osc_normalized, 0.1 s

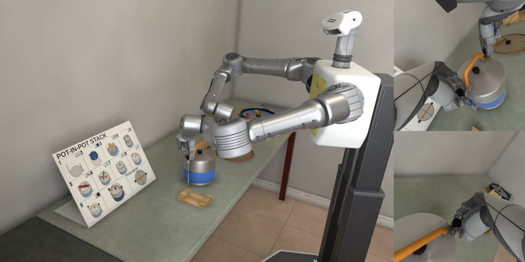R 534 -171 150, 14 1 -99, 12 -99 0, 18, tips 16 33 134, 26 69 136, 7 65 134, -11 44 64. L 615 -12 150, -12 -7 -99, -50 87 -1, 18, tips 16 -33 134, 25 -65 135, 6 -69 136, -11 -44 65. Base. Camera 439 1290 822, 10 -92 -39, -99 -13 4

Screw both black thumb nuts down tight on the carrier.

[-0.001, -0.002, -0.003, 0.000, 0.000, 0.000, 0.63, 0.000, 0.000, 0.000, 0.000, 0.007, 0.007, 0.000, 0.000, 0.000, 0.000, 0.000, 0.000, -0.003, -0.002, 0.002, 0.000, 0.000, 0.000, 0.64, 0.000, 0.000, 0.000, 0.000, -0.008, 0.007, 0.000, 0.000, 0.000, 0.000, 0.000, 0.000, 0.000, 0.000, 0.001]
